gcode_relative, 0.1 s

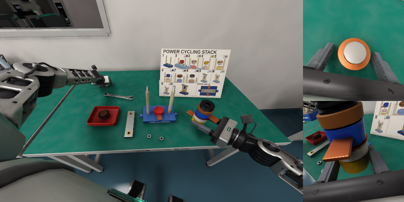R 417 -96 119, 46 87 -17, 88 -47 0, 53. L 625 559 22, 61 35 -71, 50 -87 0, 78. Base. Head 17 46. Camera 118 24 489, 66 21 -72, 30 -95 0

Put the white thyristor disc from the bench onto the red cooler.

T1 G91 G1 X0.0 Y0.0 Z0.0 A0.0 B0.0 C0.0 S43.3
T2 G91 G1 X0.5 Y0.2 Z-0.2
